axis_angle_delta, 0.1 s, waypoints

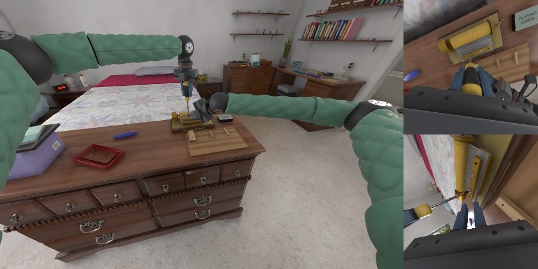R 804 -23 113, 60 56 -58, -42 -39 -82, 14. L 856 -2 218, 0 0 -100, -45 -89 0, 29. Base. Head -6 35. Camera 144 -10 461, 81 -8 -58, -10 -100 0

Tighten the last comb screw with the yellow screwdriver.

right position: 0.0 0.0 0.0; rotation: 0.51 0.69 0.51 0.2
left position: 0.0 0.0 0.1; rotation: 0.00 -0.01 1.00 15.2; gripper: 0.0
base: 0.0 0.1 0.0
head: 0.5 -0.2
